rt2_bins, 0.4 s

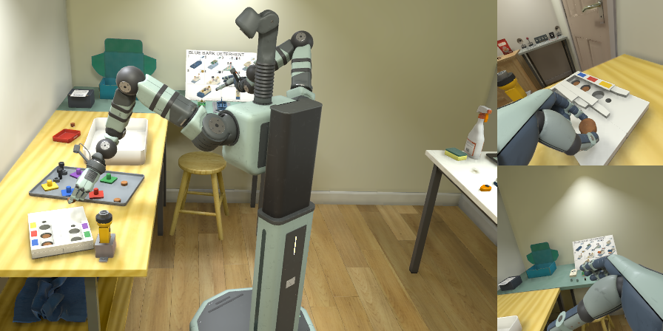R 521 -207 312, 80 42 -42, 54 -82 20, 81, tips 13 -10 103, 18 89 104, 3 90 105, -11 90 102. L 326 582 76, 32 43 -84, 81 -59 0, 12, tips 13 -20 104, 14 -53 105, 6 -38 53, -8 -35 47. Base. Camera -1135 1197 911, 65 -63 -41, -67 -74 7

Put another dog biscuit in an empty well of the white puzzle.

0 128 128 128 128 128 128 0 128 128 128 128 128 128 128 128 128 128 128 128 106 191 126 129 129 156 255 128 128 128 128 128 128 128 128 128 128 128 128 128 128 128
